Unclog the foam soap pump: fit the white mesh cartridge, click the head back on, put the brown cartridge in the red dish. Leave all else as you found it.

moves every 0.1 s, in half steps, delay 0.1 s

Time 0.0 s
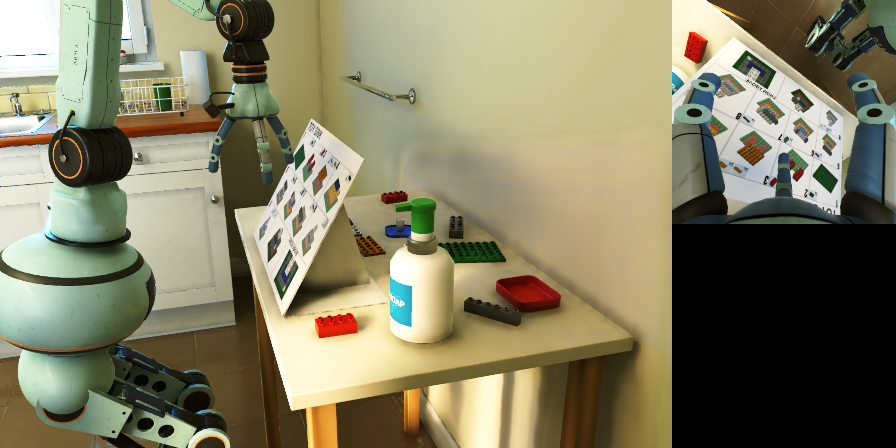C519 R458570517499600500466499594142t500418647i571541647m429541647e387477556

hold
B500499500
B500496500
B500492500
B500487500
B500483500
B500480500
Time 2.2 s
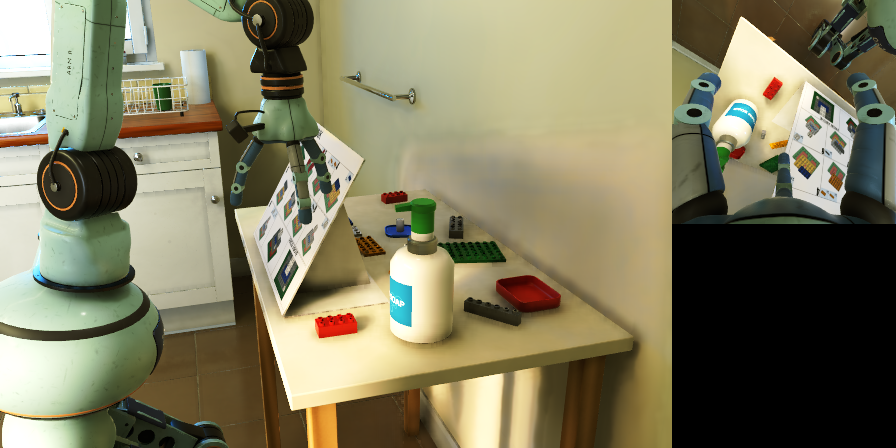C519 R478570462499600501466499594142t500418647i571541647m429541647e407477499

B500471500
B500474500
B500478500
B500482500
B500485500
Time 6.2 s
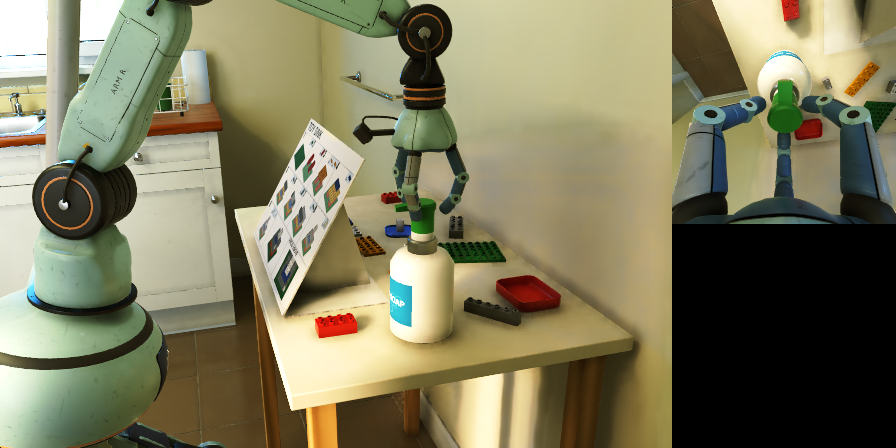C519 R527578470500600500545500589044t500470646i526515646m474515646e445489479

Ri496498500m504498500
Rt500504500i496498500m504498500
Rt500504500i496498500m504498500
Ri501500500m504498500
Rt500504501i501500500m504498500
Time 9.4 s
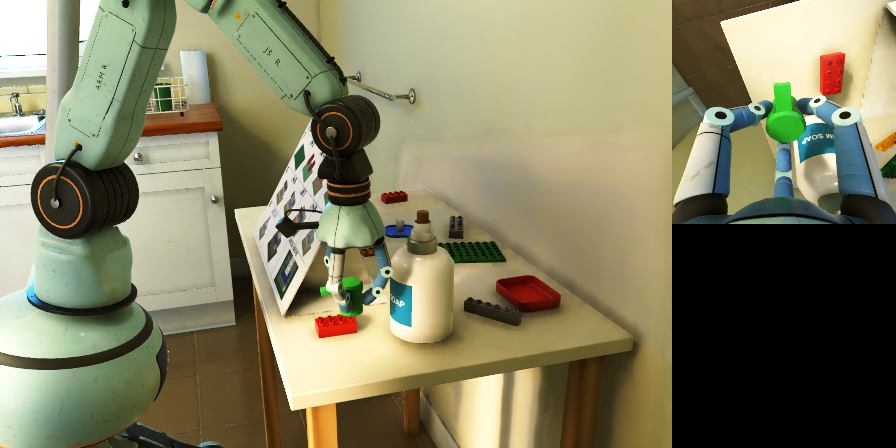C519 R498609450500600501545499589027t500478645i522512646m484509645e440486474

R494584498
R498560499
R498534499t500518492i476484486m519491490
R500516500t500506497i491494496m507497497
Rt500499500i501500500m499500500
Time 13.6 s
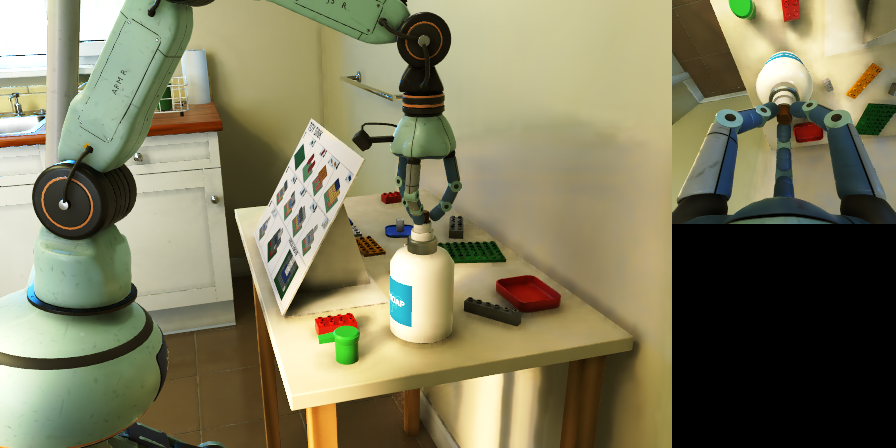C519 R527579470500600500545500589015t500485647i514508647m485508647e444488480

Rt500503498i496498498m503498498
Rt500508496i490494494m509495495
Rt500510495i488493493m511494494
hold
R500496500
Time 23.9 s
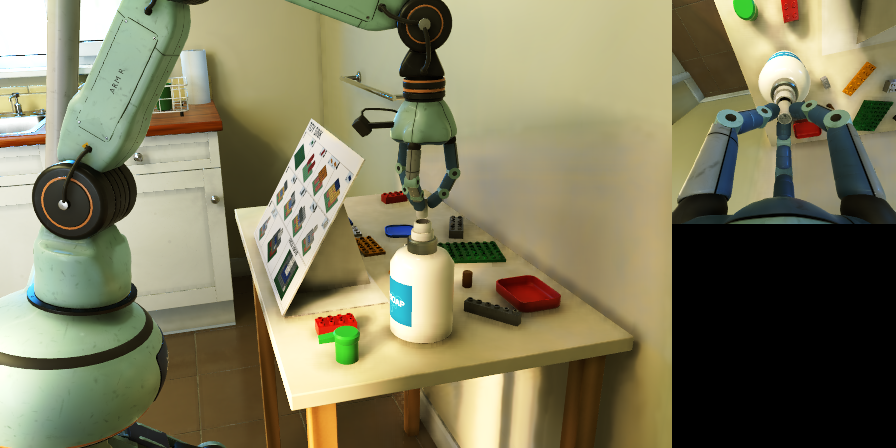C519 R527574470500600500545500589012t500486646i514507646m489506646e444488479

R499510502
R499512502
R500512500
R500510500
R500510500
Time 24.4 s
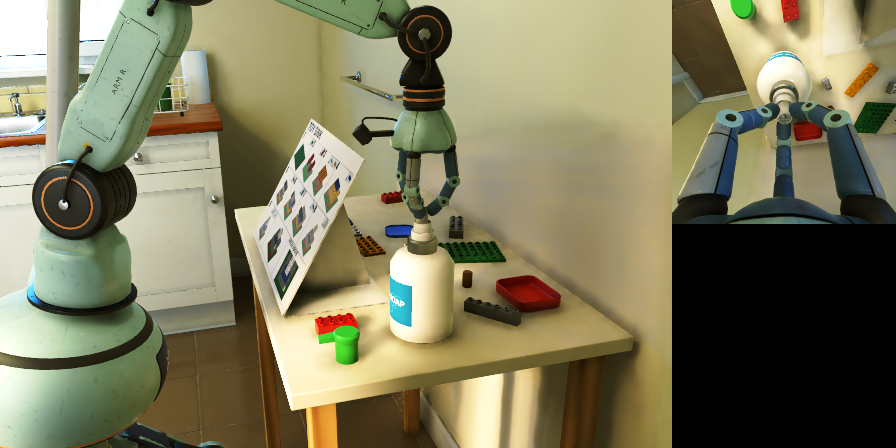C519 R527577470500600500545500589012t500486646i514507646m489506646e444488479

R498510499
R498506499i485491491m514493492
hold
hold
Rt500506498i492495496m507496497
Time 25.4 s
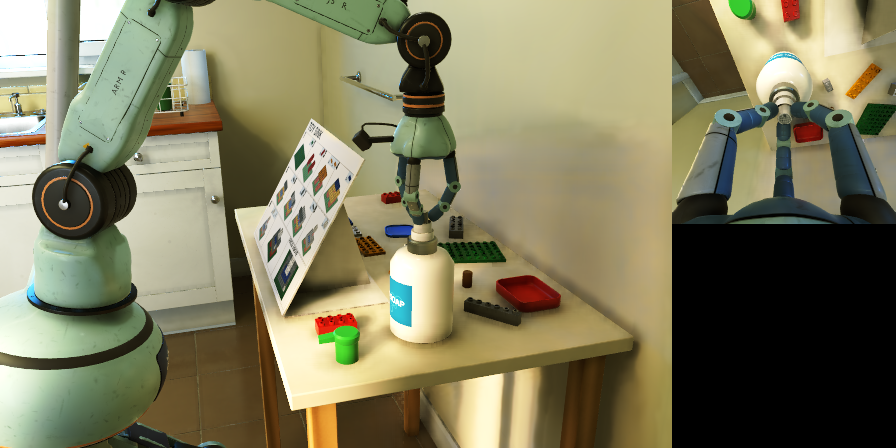C519 R527579470500600500545500589019t500483646i516509646m485508646e445489479

Ri501500500m498501500
Rt500498500m498502500
R500490500t500488500i509505500m489507500
R500470500t500486500i511506500m488507500
R490456493
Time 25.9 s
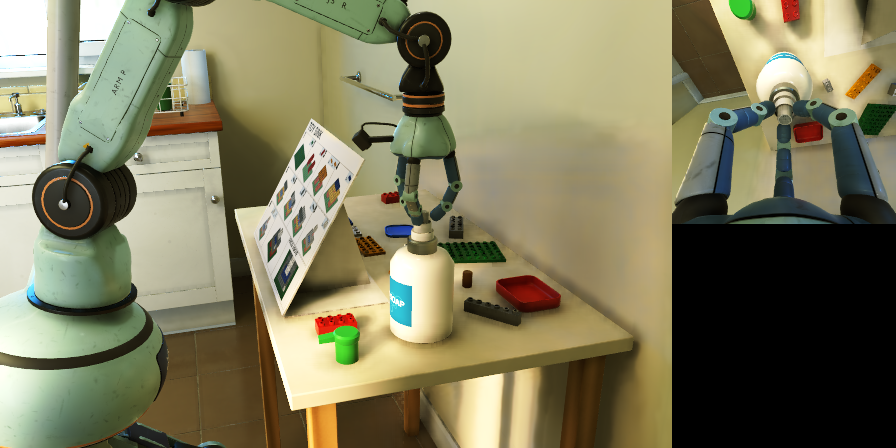C519 R527577470500600500545500589034t500474646i521512646m479512646e444488480

R471452481m495503500
R449470467
R432494455500498500500
R426520450
R428544454
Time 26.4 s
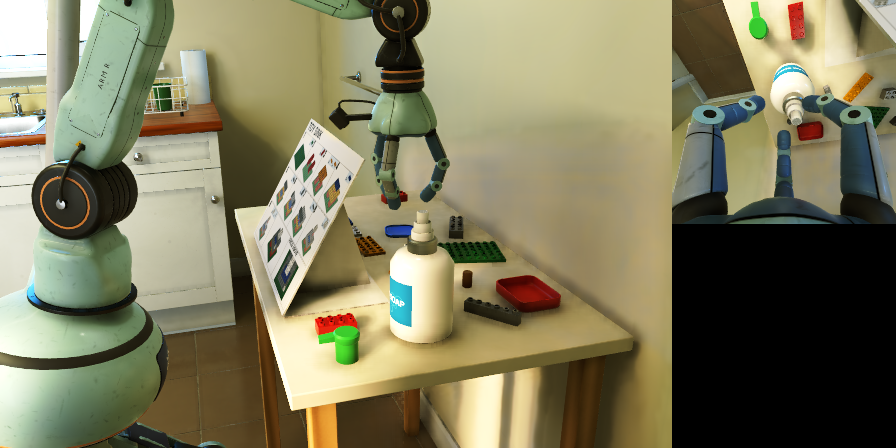C519 R515570462500600501544499590049t500467646i528516646m472516646e432482479

R436562457
R448574464497498501500
R457584473
R468592479
R477594483
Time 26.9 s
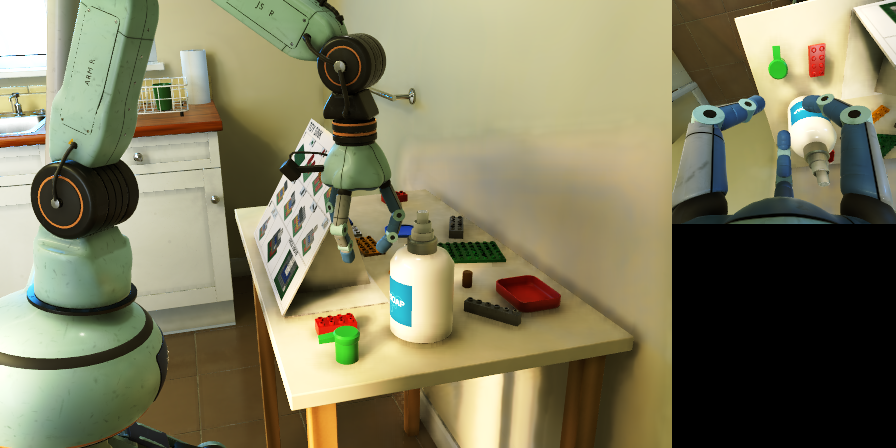C519 R500589452500600500543500590049t500467646i528516646m472516646e431482478

R483594488
R492582494500498500500
R496564498
R498540499
hold
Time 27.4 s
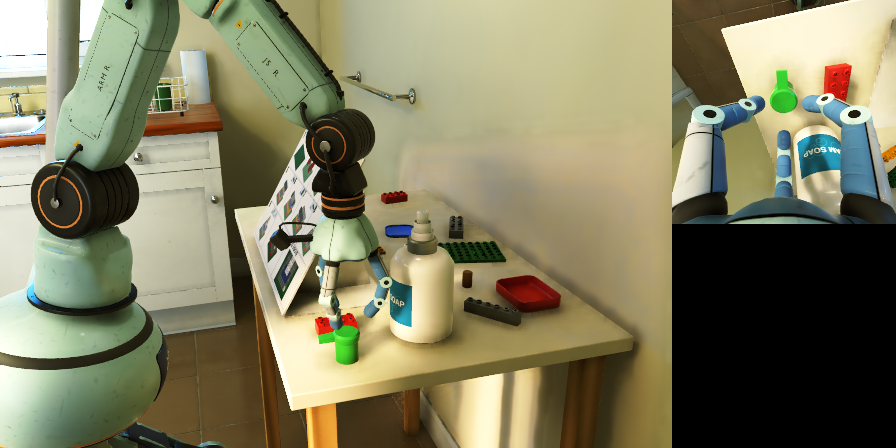C519 R497611450500600500543500590049t500467646i528516646m472516646e441486474

R500502500
hold
hold
R500524500
R499548497t500504500i496498500m504498500
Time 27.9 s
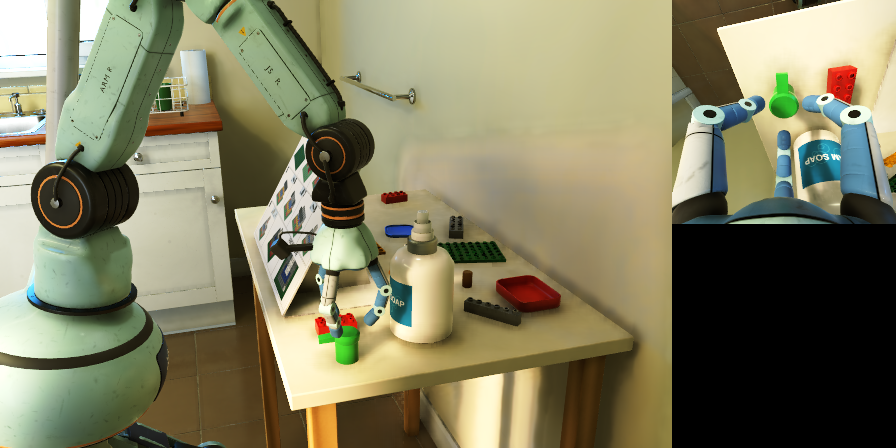C519 R496614450500600500543500591049t500467646i528516646m472516646e442487473

R499554497
R500544500t500504500m504498500
R500524500t500504500i496498500m504498500
R500508500t500504500m504498500
Rt500504500i497498500m504497500
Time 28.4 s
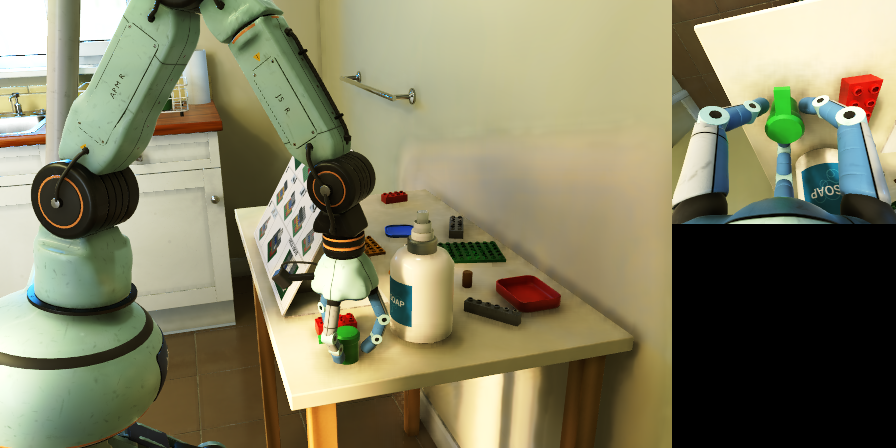C519 R496623449500600500543500590037t500474646i523513646m477513646e448491471

Rt500504500i497498500m504497500
Rt500504500i496498500m504497500
Rt500501500i499500500m501499500
Rt500509496i488493494m513493494
Rt500519491i477487486m524486485
R500496500t500525487i470483480m531482479
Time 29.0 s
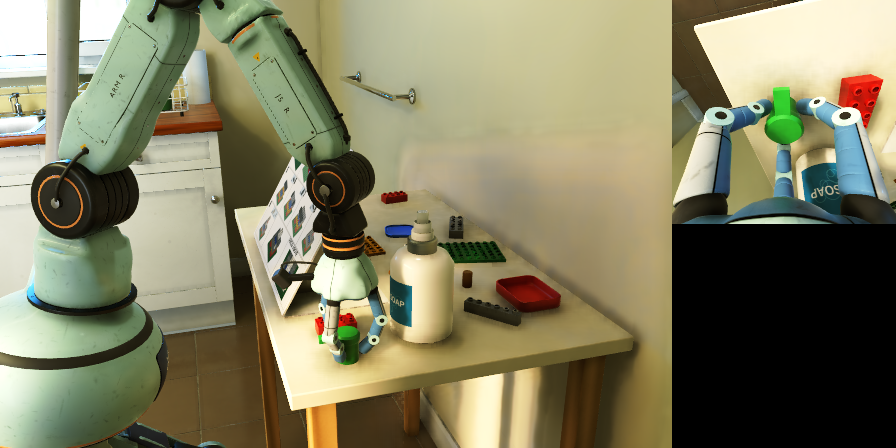C519 R496623449500600500543500590029t500477646i520511646m481511646e448491471

R500478500i471484481m529483480
R500454500t500523488
R501426503500502500500
R507406505
R515400511500504500500
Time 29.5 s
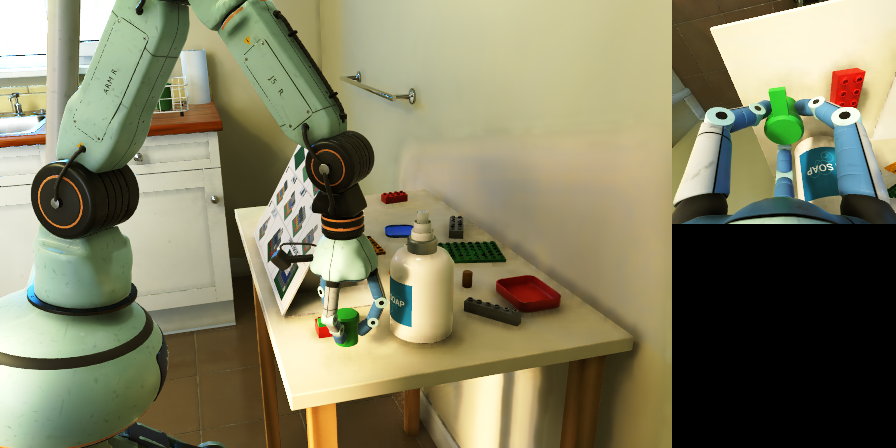C519 R497610450500600500543500590028t500478646i520511645m482511646e438485475

R521400516500504500500
R530402522500504500500
R539408526
R547410531500502500500
R554416536501504498500i471485482m527482481
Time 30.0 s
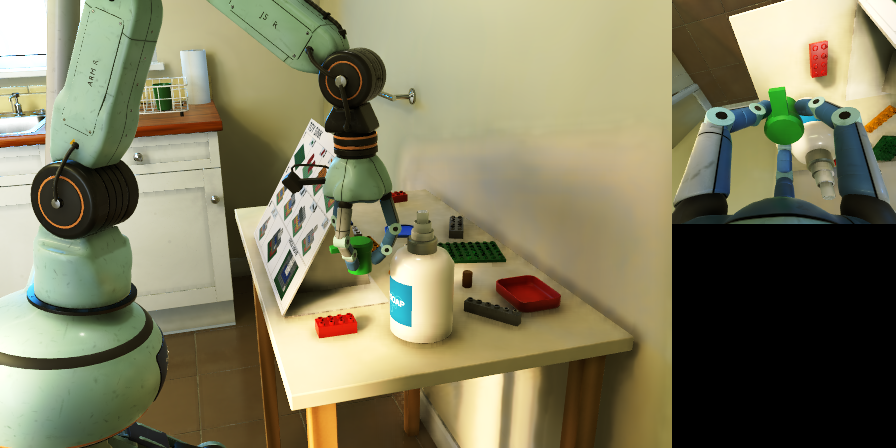C519 R505584455501600499546500589028t500478646i520511645m482511646e430482479

R561426541
R566438544500504500500
R570454545
R566476544503502499500
R547504531503502499500
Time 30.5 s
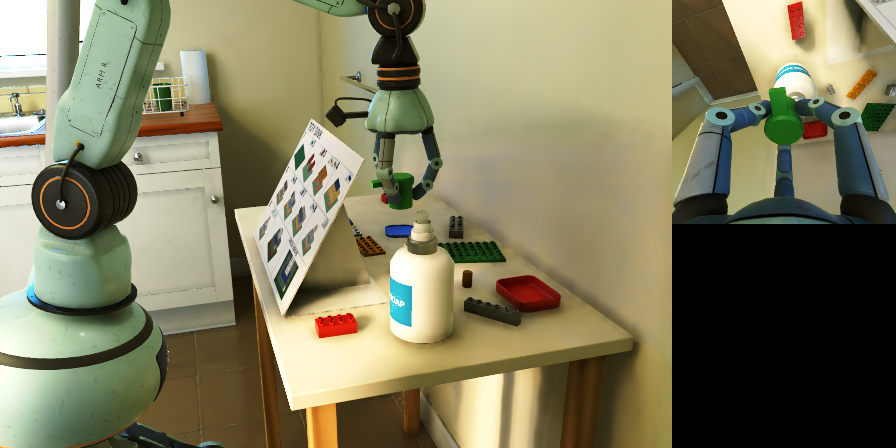C519 R522567467501600499549500587028t500478646i520511645m482511646e438485480

R524524515
R509520504
hold
hold
hold
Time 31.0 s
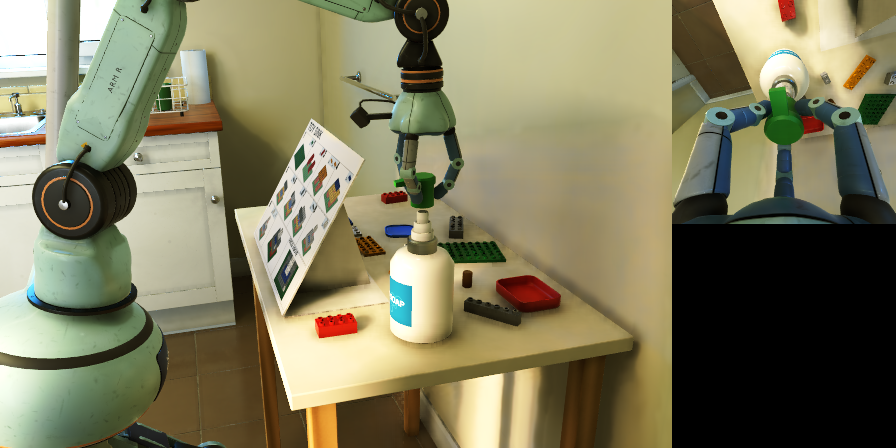C519 R527570470501600500550499587028t500478646i520511645m482511646e442487480

R500502500
R500508500
R500510500i470486482m527481481
R500512500
R500512500
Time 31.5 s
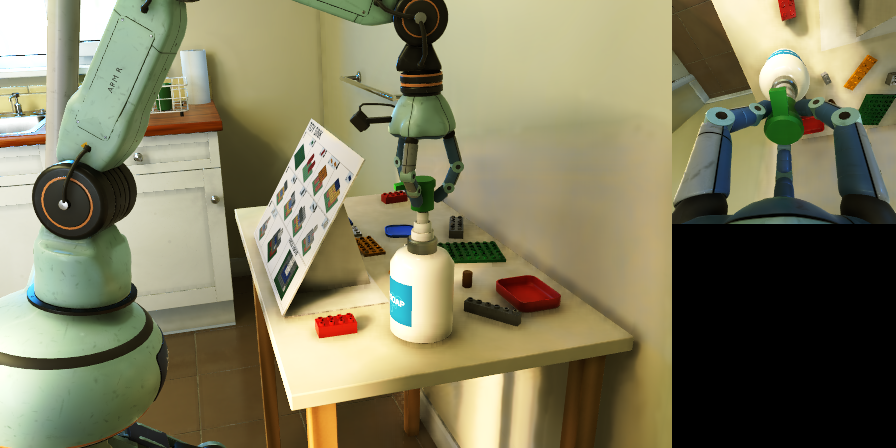C519 R527572470502600500550499587027t500478646i519511645m481510646e442487480

R500512500
R500510500
R500510500
R500510500
R500512500
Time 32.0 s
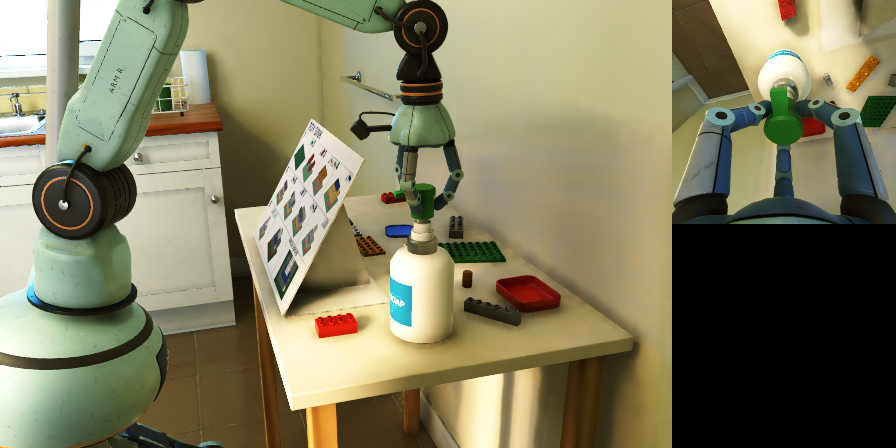C519 R527575470502600500550499587027t500478646i519511645m481510646e443487480

R500512500
R500512500t500523487i472485482m528483480
R500510500
R500510500
R500512500
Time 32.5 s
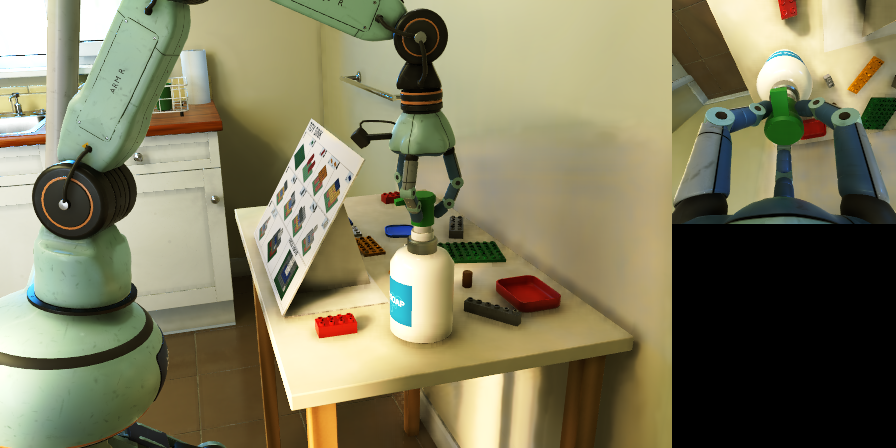C519 R527578470502600500550499587027t500479645i519511645m482511646e443488480

R500514500
R500516500
R500514500
R500516500
R500520500
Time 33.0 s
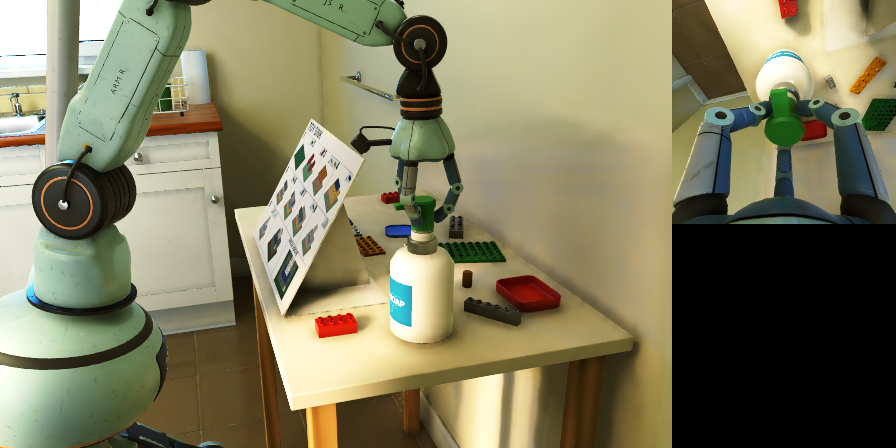C519 R527580470502600500550499587027t500479645i519511645m481511645e444488480

R500518500
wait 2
R500504500
R500498500
R500496500
hold
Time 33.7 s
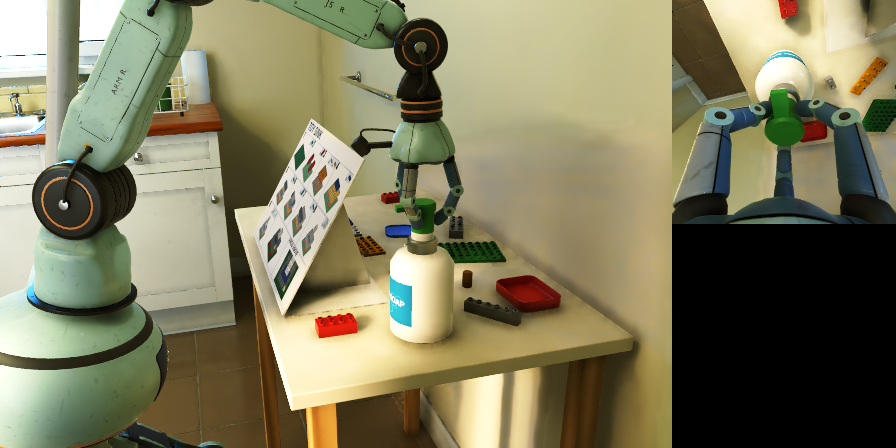C519 R527581470501600500549499587027t500479645i519512645m481511645e444488480

hold
Rt500511495i485491493m515490492
Rt500499500i499500500m501500500
Rt500498500i501501500m498501500
Rt500497500i503502500m497502500
R500500500t500494500i505503500m494503500
Rt500493501i506503500m493504500
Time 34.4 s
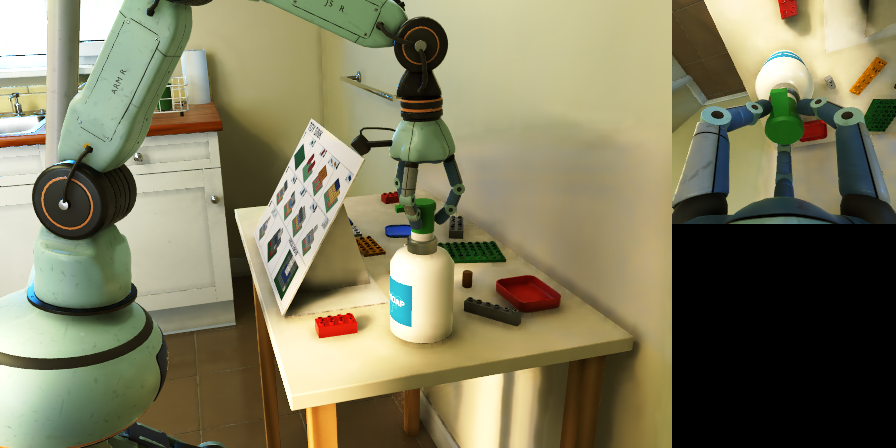C519 R527580470502600500550499587037t500474645i523513646m477513646e444488480

Rm495503500
Ri502501501
R500488500i501501501
R500468500
R499442502
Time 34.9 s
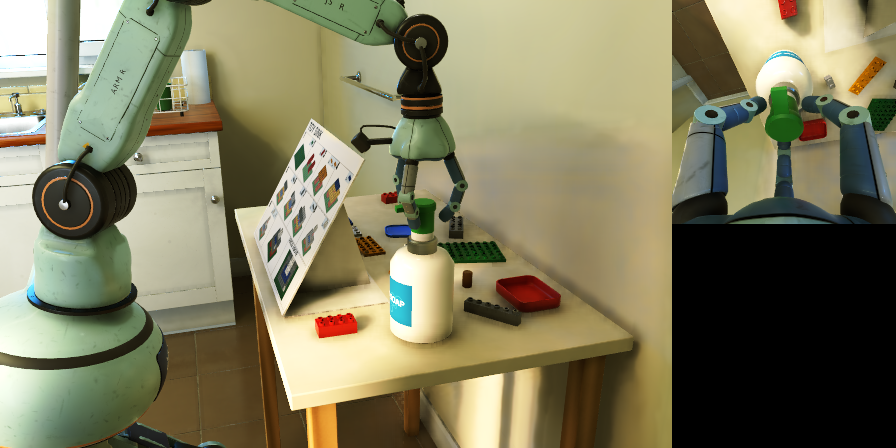C519 R527577470502600500549499587047t500469646i528516647m472516646e443488480

R500418504
R509418515t500504501i496497500m508495501
R521436531
R535476550t500505500i496497500m504497500
R546514566t500505500i495497500m503498500
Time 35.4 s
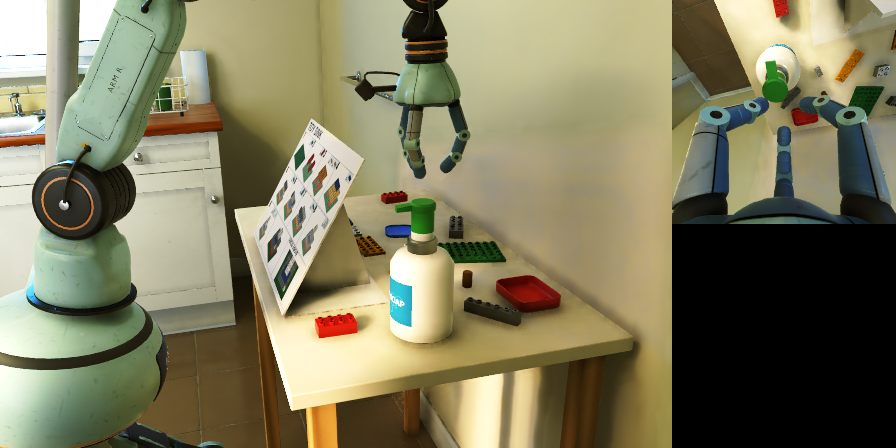C519 R531560476502600500550499587037t500473647i524514647m479512647e443488481

R550544572t500503499i497498499m504498498
R547562568t500508497i491495496m511494496
R543572562t500503499i496498499m504498499
R539578556502500501500t500506498i493496497m506497497
R538584553t500497502i503502502m494503502
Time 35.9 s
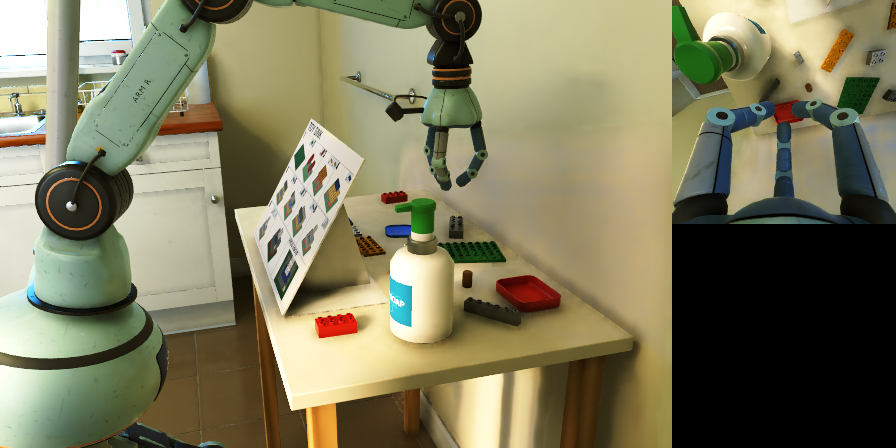C519 R543577494501600500550500587020t500480645i516509644m486508644e457498487

R533584549
R530588546
R528590541
R525596533500500500500
R520598528
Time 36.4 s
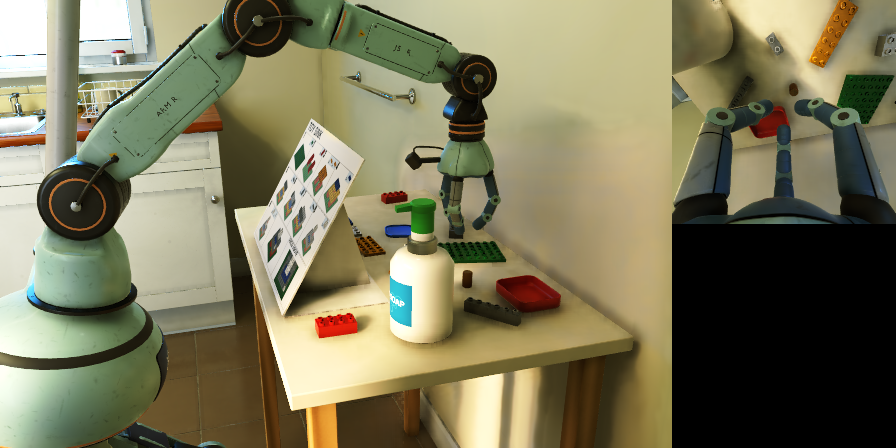C519 R551601506500600499549501587029t500477647i520511646m480511646e469511492

R514584519
R507564509
R501540503
hold
hold
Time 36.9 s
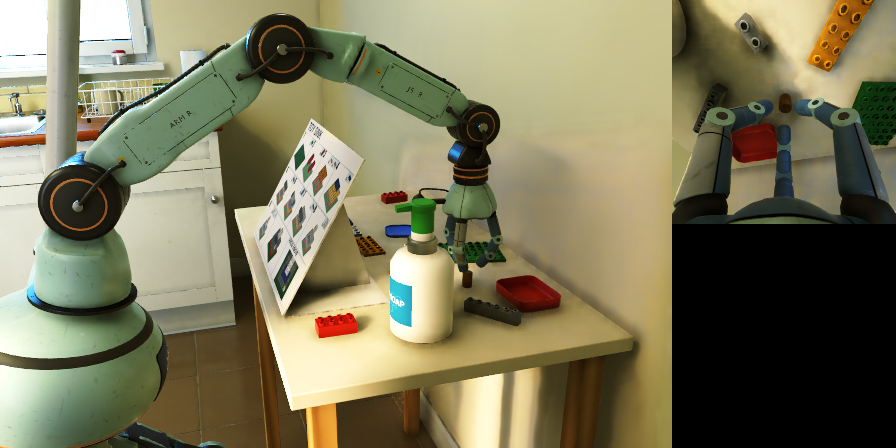C519 R552616508500600500549500587029t500477647i520511646m480511646e474518494

R500500500
hold
R500506500
R501518503
R501526503t500505500i496498500m504498500
R500526500
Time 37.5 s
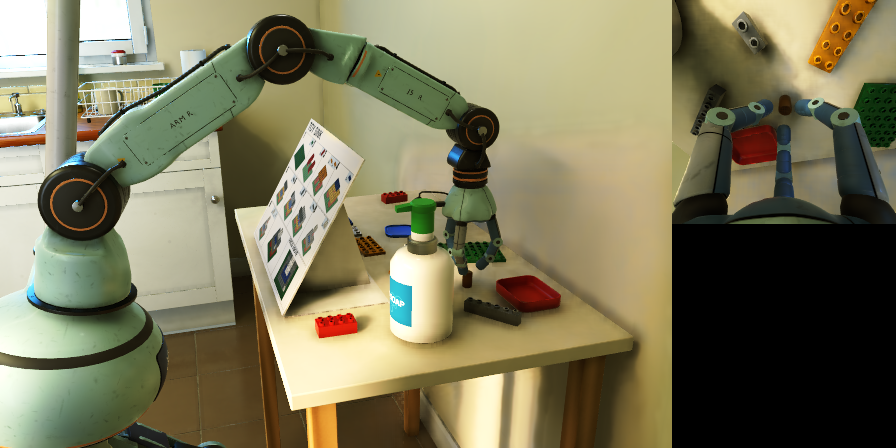C519 R553618509500600500549500587029t500477647i520511646m480511646e475520494

R500516500t500506500i496498500m504498500
R500508500t500506500i496498500m504498500
R500502500t500505500i496498500m504498500
Rt500506500i496498500m504498500
Rt500501500i499499500m501499500
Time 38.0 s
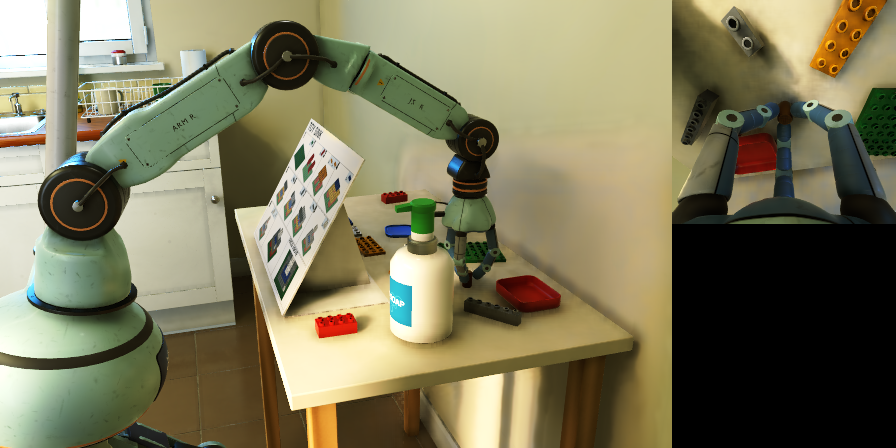C519 R553621509500600500549500587015t500486647i514509647m486508647e475520494

Rt500506497i493496496m507496496
Rt500510494i487492492m513492492
Rt500513493i484490490m516490490
Rm516491491
R500490500i485491491
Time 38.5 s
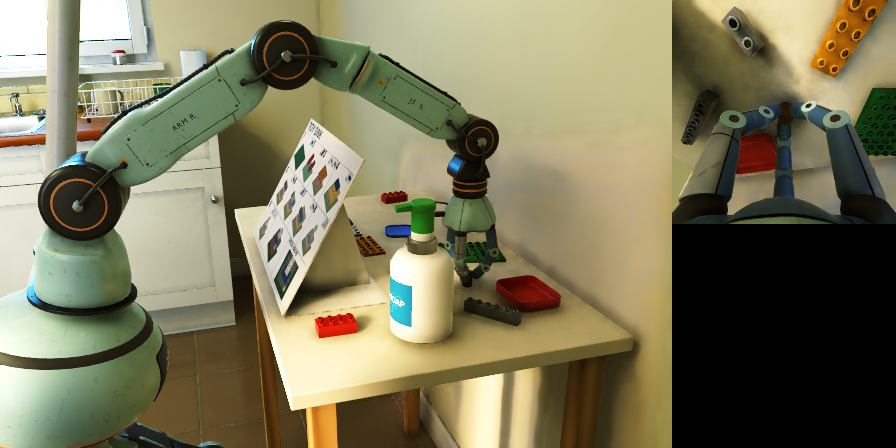C519 R553621509500600500549500587012t500488646i513508646m487507646e475520494

R500472500
R509458495501500498500
R522456485502500496500
R542464474500500496500
R564476462501500494500
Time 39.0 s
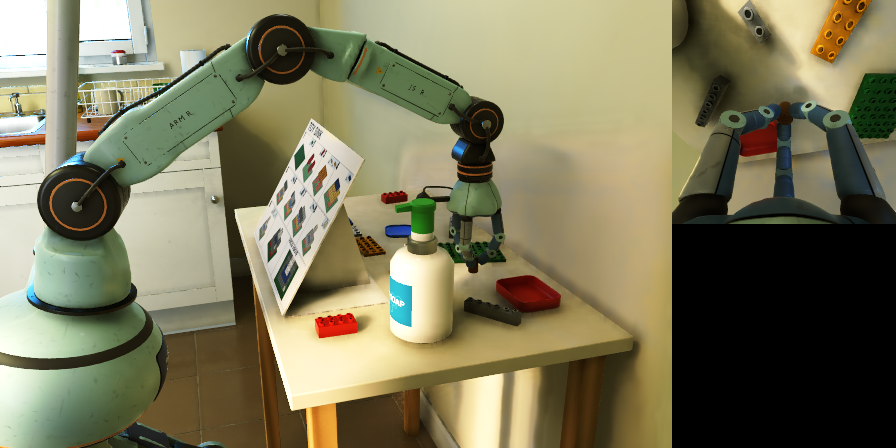C519 R558612506503600500549499587012t500488646i513508646m487507646e475519492

R574490454501500492500
R577502453502500490500
R565510461500500491500
R544520473499500493500
R523518486
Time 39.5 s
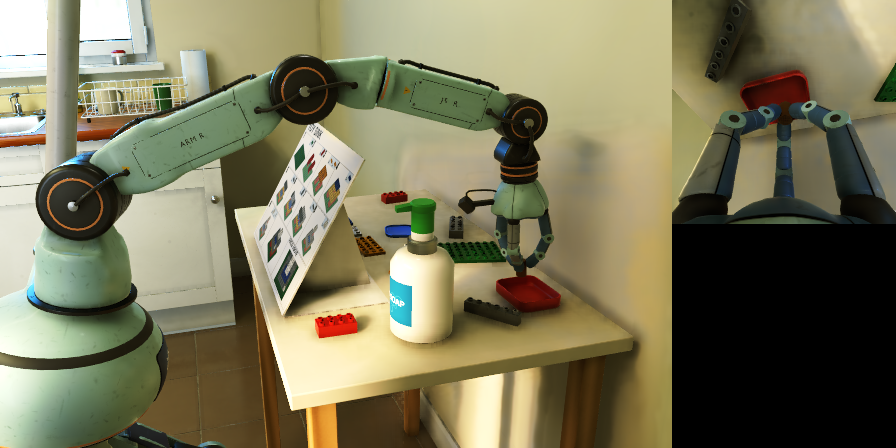C519 R575613495509600501549495587012t500488646i513508646m487507646e484535487

R509510493
R503502499501500498500
hold
hold
R500518500
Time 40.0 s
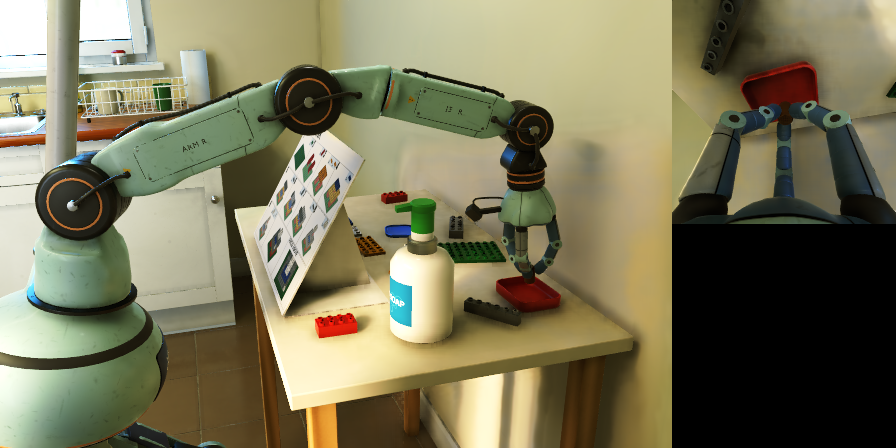C519 R577614495510599501549494587012t500488646i513508646m487507646e485537487

R500534500
R500536500
R500524500t500509496i488494494m512494494
R500514500t500503498i496498498m504498498
Rt500499500i501500500m499500500
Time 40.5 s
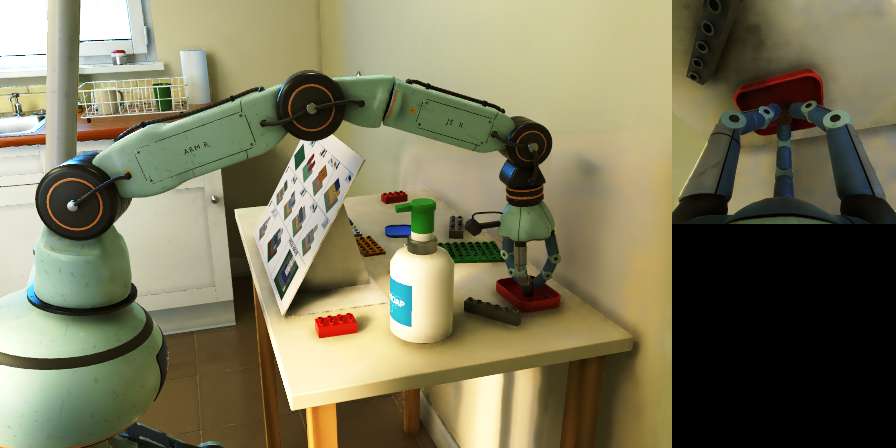C519 R577621495510599501549494587013t500487646i513508646m487508646e486539487

Rt500497500i503501500m497501500
Rt500495500i504502500m496502500
Rt500490500i507504500m493504500
Rt500492500i505503500m496503500
Rt500496500i502501500
